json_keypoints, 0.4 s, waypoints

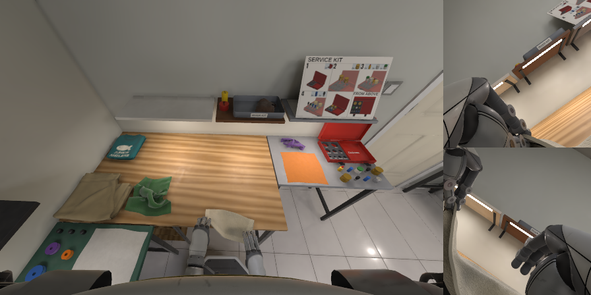R 268 -116 25, 84 9 -53, 53 6 85, 56, tips 13 15 134, 25 87 135, 7 87 135, -11 87 131. L 334 67 87, 77 -7 -64, -64 5 -77, 0, tips 17 -42 134, 26 -54 136, 6 -52 136, -11 -51 132. Base. Head 0 48. Camera 130 0 837, 67 0 -74, 0 -100 0
{"right": {"points": [167.2, -126.1, 88.8, 248.6, -117.7, -6.8, 288.4, -113.5, 57.6], "thumb": [12.7, 14.8, 134.1], "index": [24.8, 86.8, 135.0], "middle": [6.5, 86.9, 135.1], "ring": [-11.4, 87.4, 131.4]}, "left": {"points": [242.3, 75.0, 164.1, 327.9, 67.2, 79.8, 340.6, 66.2, 95.2], "thumb": [17.2, -42.5, 134.2], "index": [25.8, -54.0, 135.7], "middle": [6.3, -52.3, 135.5], "ring": [-11.3, -51.4, 131.5]}, "base": [0.0, 0.0, 0.000], "head": [-0.002, 0.839]}

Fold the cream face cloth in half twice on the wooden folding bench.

{"right": {"points": [172.5, -126.7, 121.4, 243.9, -117.7, 18.1, 289.9, -112.0, 78.4], "thumb": [13.1, 15.0, 134.1], "index": [24.8, 86.9, 135.0], "ring": [-11.4, 87.6, 131.5]}, "left": {"points": [241.9, 74.9, 164.7, 327.5, 67.1, 80.3, 340.2, 66.1, 95.7], "thumb": [23.1, -86.0, 109.3], "index": [17.7, -28.0, 121.9], "middle": [5.6, -38.3, 127.0], "ring": [-11.3, -51.9, 131.5]}}
